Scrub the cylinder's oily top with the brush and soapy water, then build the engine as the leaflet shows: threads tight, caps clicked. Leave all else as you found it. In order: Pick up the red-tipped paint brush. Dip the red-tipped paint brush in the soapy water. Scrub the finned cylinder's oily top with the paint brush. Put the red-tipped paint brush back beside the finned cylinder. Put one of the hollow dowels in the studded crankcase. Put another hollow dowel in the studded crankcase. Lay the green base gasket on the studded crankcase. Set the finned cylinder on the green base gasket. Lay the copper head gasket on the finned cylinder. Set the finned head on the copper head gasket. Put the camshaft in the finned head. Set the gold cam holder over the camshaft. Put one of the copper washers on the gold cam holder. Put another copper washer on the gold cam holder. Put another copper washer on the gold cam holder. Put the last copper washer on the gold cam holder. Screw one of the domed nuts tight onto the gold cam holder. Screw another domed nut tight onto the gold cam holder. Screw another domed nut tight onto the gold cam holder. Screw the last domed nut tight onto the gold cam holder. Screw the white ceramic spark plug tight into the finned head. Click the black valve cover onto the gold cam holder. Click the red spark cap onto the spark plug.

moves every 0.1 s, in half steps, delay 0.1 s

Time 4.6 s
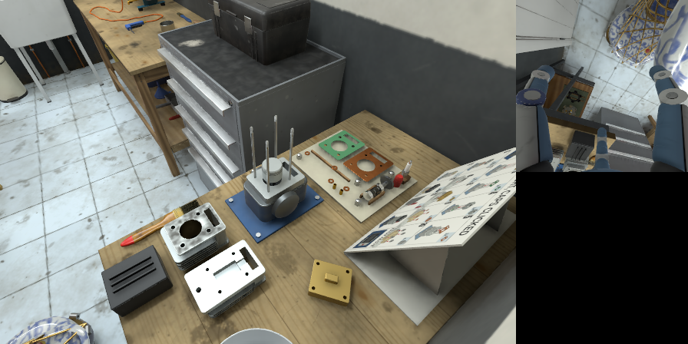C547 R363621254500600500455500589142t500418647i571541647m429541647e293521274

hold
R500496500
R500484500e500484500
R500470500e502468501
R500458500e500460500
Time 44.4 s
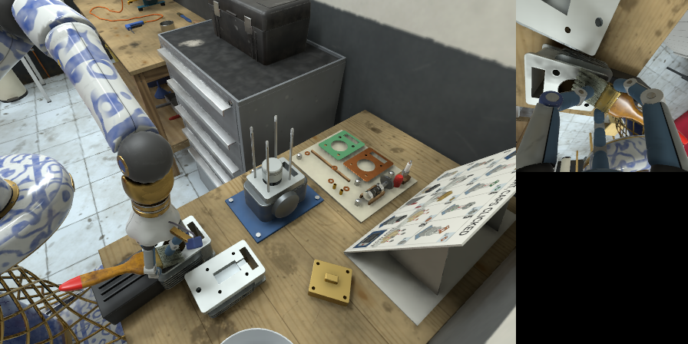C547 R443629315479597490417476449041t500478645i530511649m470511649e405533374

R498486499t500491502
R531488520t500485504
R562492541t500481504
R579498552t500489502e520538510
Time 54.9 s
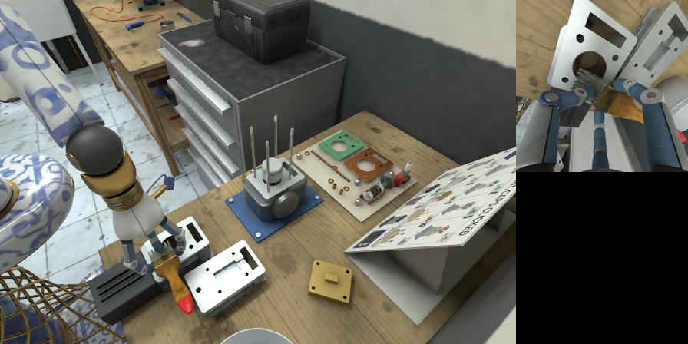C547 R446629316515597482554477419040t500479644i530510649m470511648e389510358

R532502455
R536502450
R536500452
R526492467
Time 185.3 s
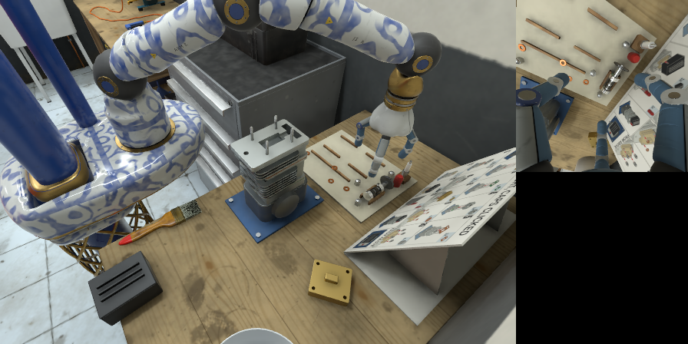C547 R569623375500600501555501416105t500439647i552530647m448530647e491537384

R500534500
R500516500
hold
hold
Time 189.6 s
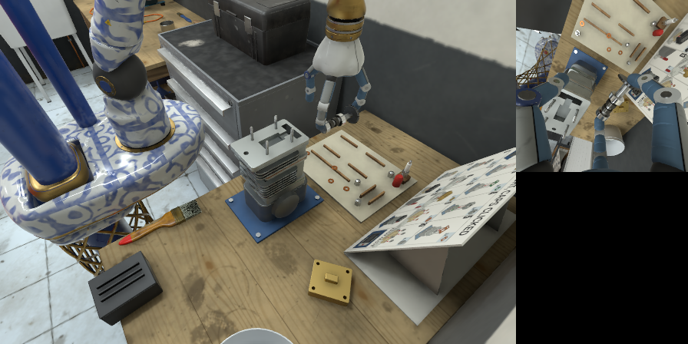C547 R531584374501600500558499418093t500439647i546523648m454521648e454500388

R399466496499500502500
R401482496
R422514498
R451542499
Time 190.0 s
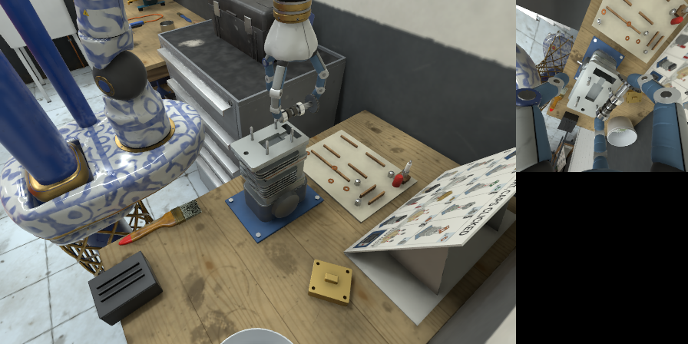C547 R509577373501600499558499418093t500439647i546523648m454521648e433493394

R479550498
R494544500
R500526500
hold
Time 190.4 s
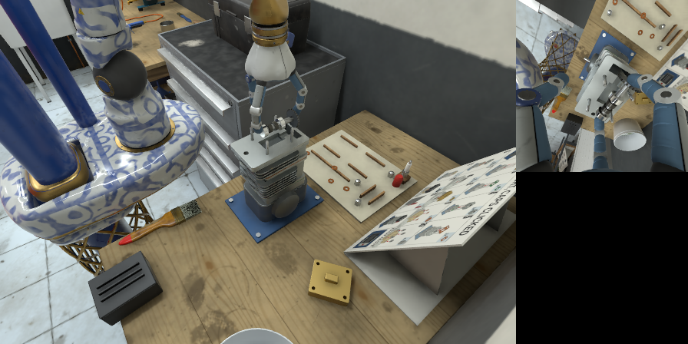C547 R503587373500600499558500418093t500439647i546523648m454521648e431493394

R500498500
hold
R500500500
R498508499500498496500
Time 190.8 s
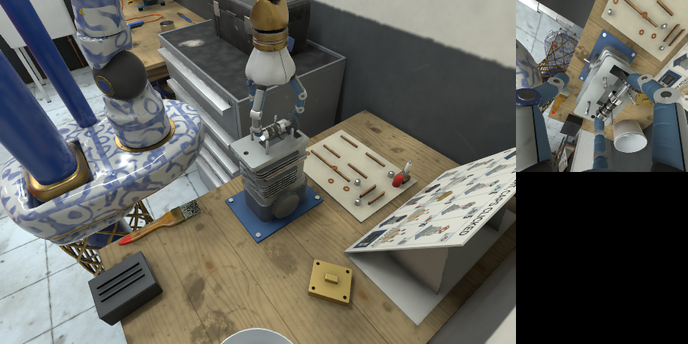C547 R503588373500600499558500418093t500439647i546523648m454521648e432493394

R496514499500494494500
R496514500501494496500
R497514501
R500514500
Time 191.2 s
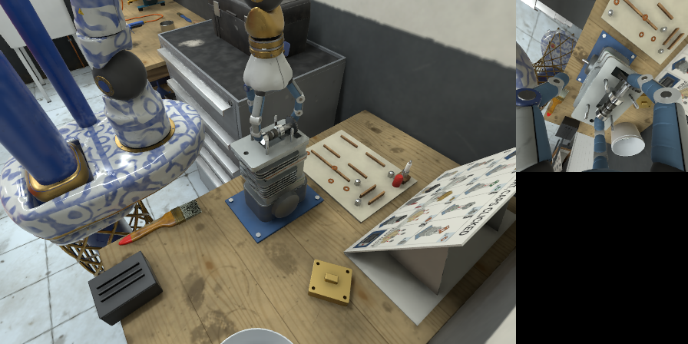C547 R502591373503600500560498420093t500439647i546523648m454521648e431493394

R500512500
R500512500
R500512500
hold
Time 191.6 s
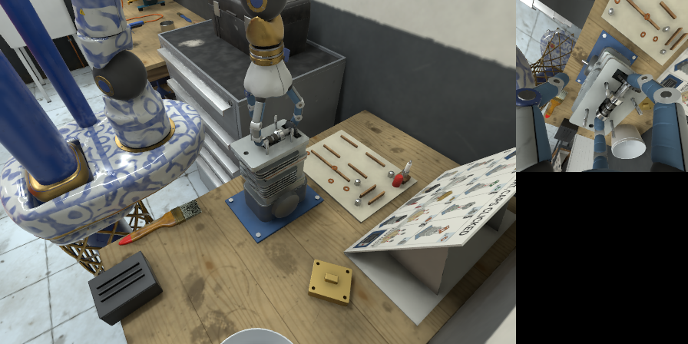C547 R502594373503600500560499420093t500439647i546523648m454521648e432493394

hold
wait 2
Ri510506500m490506500
Ri517510498m484509499
Ri520511496m480511497
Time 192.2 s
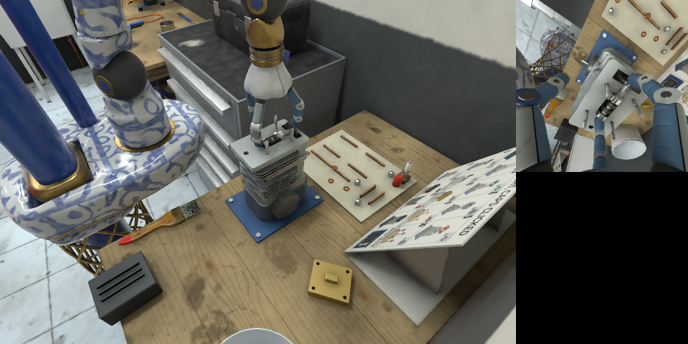C547 R502595373502600500560498420095t500439647i548524649m453521648e433493394

R500502500i511507498m484510496
Ri499502500m498504499
Ri493499501m506501501
Rm508499501
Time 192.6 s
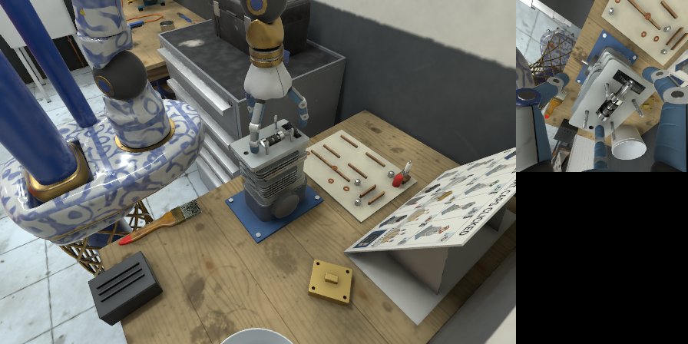C547 R502595373503600500560498420122t500439647i564534646m434533646e433493394

Ri496499500m506499500
Rm503500500
hold
hold
hold
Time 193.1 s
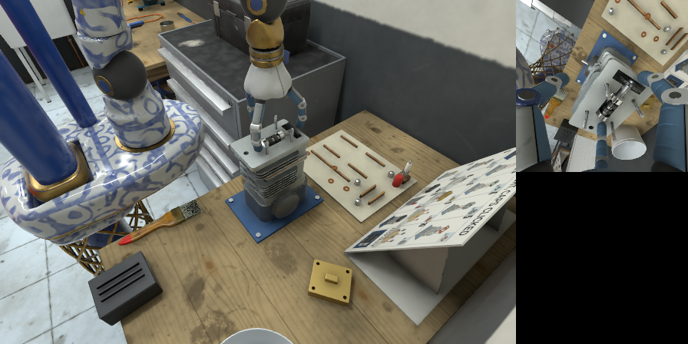C547 R502595373503600500560498420112t500439647i557532647m443533647e433493394

R500484500t500498500i498499500m503499500
R501464498t500506500i488494501m513493501
R501440496500496500500t500499500i497499500m503498500
R505424491500490500500t500497500i502501500m498501500
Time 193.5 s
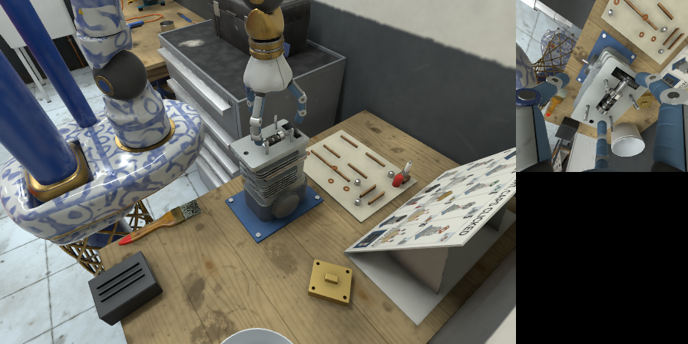C547 R502589372503600500561498420102t500441647i551529648m450529647e431493394

R517442468500468500500i505503499
R530470445499444502500
R537492433499432502500
R537500433498430499500
